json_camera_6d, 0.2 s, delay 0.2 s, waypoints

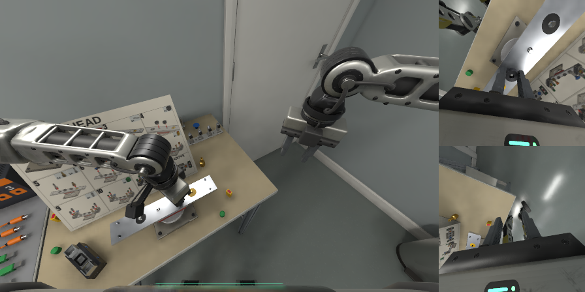R 200 21 391, 0 66 75, 91 32 -28, 42. L -127 153 428, 0 66 75, -79 -46 40, 24. Base. Head 0 49. Camera 1360, 0 -66 -75
{"right": {"position": [0.200, 0.021, 0.391], "rotation": [0.424, -0.680, 0.598, 0.906, 0.317, -0.281], "gripper": 0.042}, "left": {"position": [-0.127, 0.153, 0.428], "rotation": [-0.611, 0.593, -0.524, -0.792, -0.461, 0.401], "gripper": 0.024}, "base": [0.000, 0.000, 0.000], "head": [0.000, 0.851]}

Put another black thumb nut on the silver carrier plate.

{"right": {"position": [0.201, 0.019, 0.391], "rotation": [0.424, -0.688, 0.589, 0.906, 0.319, -0.278], "gripper": 0.042}, "left": {"position": [-0.127, 0.153, 0.427], "rotation": [-0.606, 0.597, -0.526, -0.795, -0.457, 0.398], "gripper": 0.034}, "base": [0.000, 0.000, -0.001], "head": [-0.001, 0.837]}
